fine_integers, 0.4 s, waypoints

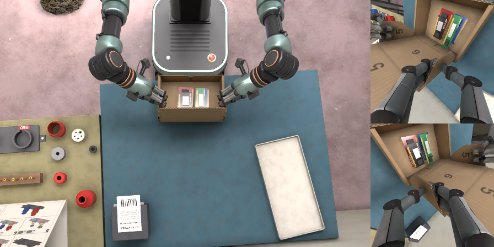R 562 -94 1047, 27 58 -77, 17 75 63, 3, tips 0 -23 145, 12 -5 144, -12 0 146. L 560 93 1048, 28 -58 -76, -19 75 -64, 4, tips 0 24 145, 12 6 144, -12 -1 146. Base. Camera 799 -20 2161, -15 0 -99, 0 100 0
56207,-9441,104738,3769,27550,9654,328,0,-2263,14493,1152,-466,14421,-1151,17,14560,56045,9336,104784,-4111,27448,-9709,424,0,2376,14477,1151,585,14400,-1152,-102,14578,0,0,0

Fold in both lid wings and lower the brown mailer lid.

53914,-9303,103696,2354,25218,9504,33,0,-620,13880,1151,-1264,14021,-1151,-1396,13871,53762,9342,103744,-2627,25101,-9579,0,0,1032,14052,1151,1190,14091,-1151,1125,13973,7,5,1
